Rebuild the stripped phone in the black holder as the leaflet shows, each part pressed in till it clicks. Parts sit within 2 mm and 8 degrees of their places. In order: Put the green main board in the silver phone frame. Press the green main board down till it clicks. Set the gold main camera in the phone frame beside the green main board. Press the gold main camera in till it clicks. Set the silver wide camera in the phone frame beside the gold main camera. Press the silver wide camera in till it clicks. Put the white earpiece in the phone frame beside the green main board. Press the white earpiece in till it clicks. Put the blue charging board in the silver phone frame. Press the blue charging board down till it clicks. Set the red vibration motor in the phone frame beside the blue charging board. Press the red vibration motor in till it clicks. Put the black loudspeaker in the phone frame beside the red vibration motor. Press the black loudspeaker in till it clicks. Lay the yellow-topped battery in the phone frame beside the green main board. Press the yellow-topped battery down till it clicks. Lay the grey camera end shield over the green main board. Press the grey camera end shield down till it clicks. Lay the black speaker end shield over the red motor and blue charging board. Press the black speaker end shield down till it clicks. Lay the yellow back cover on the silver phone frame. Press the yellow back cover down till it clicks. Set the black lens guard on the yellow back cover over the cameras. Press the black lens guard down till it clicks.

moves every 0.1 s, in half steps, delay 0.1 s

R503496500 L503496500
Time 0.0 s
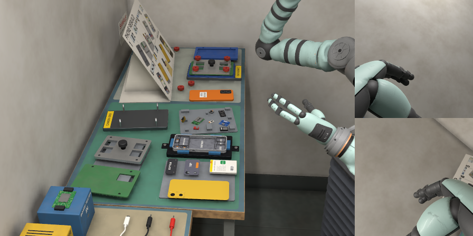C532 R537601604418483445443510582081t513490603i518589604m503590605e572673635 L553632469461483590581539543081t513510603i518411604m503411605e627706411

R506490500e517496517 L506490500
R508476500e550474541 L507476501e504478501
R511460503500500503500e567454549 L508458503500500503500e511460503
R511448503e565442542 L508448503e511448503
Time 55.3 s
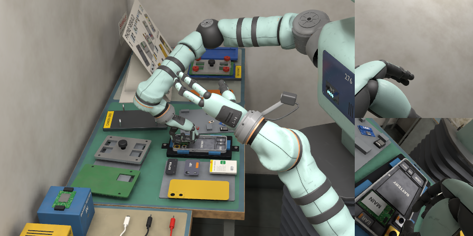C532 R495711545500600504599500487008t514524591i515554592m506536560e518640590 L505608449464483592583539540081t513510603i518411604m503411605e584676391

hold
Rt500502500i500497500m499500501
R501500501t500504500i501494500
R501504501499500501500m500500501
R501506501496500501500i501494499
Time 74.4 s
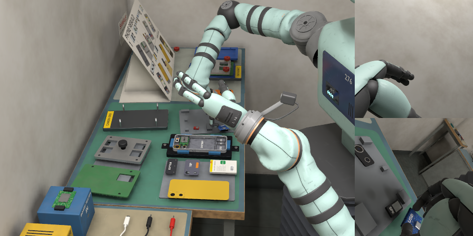C532 R526713567499600496595502532014t514520591i514556592m505538554e537636617 L505608450464483592583539540081t513510603i518411604m503411605e584677391

R490496448497424506500
R491496446497424506500
R491494446496422507500
R491494449496426507500
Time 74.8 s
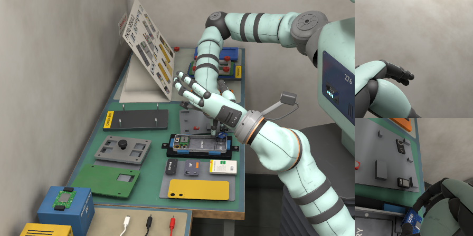C532 R523712555499600492560506580014t514520591i514556592m505538554e527640605 L505608449464483592583539540081t513510603i518411604m503411605e584677391

R493496453499432507500
R494496463499446507500
R496496476497464506500
R499496487497480503500
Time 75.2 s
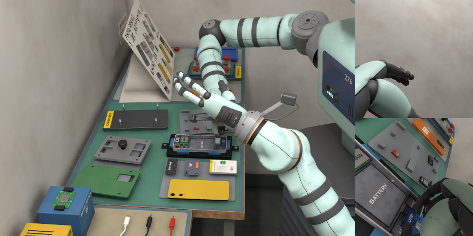C532 R521712546499600490517510598014t514520591i514556592m505538554e521643595 L505608449464482592583539540081t513510603i518411604m503411605e584677391

hold
R501498501500498500500
R501498501
hold
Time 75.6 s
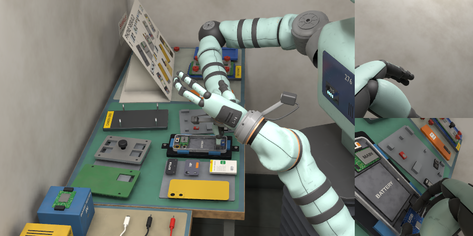C532 R521712545499599490511510599014t514520591i514556592m505538554e520643594 L505608449464483592583539540081t513510603i518411604m503411605e584677391

R501498501499500496500
R501500501497498486500
R501502501497496472500
R500504503496496459500
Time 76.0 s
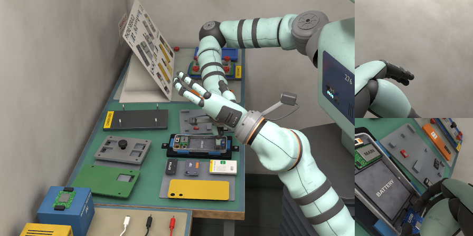C532 R521712545507599489511511599014t514520591i514556592m505538554e521644594 L505608449464483592583539540081t513510603i518411604m503411605e584677391

R500504503496494453500
R499504501494492452500
R499506501493494456500
R501504501494496466500
